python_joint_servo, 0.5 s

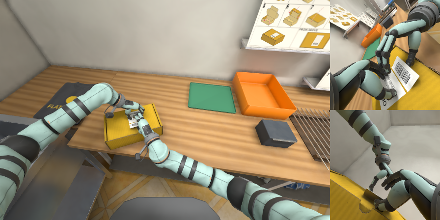R joints 30 7 -59 85 -63 -40 117, 475 135 931, 68 53 -51, 52 14 84, 35, tips 13 13 103, 18 61 105, 3 61 105. L joints 48 45 -43 86 101 -72 -14, 518 148 914, 0 0 -100, -36 93 0, 38, tips 13 -13 105, 18 -64 105, 4 -64 105. Torso joints 306. Base. Head 0 45. Camera 107 2 1433, 66 0 -75, 0 -100 0
right.servo_j([0.515, 0.121, -1.025, 1.487, -1.098, -0.704, 2.044])
right.gripper.move(0.035)
right.move_thumb(0.013, 0.013, 0.103)
right.move_index(0.018, 0.061, 0.105)
right.move_middle(0.003, 0.061, 0.105)
left.servo_j([0.837, 0.778, -0.753, 1.503, 1.761, -1.261, -0.236])
left.gripper.move(0.038)
left.move_thumb(0.013, -0.013, 0.105)
left.move_index(0.018, -0.064, 0.105)
left.move_middle(0.004, -0.064, 0.105)
torso.move(0.306)
base.move(0.000, 0.000, 0.000)
head.move(0.001, 0.785)

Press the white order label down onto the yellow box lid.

right.servo_j([0.430, 0.213, -1.026, 1.679, -1.012, -0.718, 1.922])
right.gripper.move(0.034)
right.move_thumb(0.013, 0.016, 0.105)
right.move_index(0.018, 0.062, 0.106)
left.servo_j([0.837, 0.771, -0.756, 1.486, 1.759, -1.261, -0.246])
left.move_thumb(0.012, -0.014, 0.105)
left.move_index(0.018, -0.065, 0.105)
left.move_middle(0.003, -0.065, 0.106)
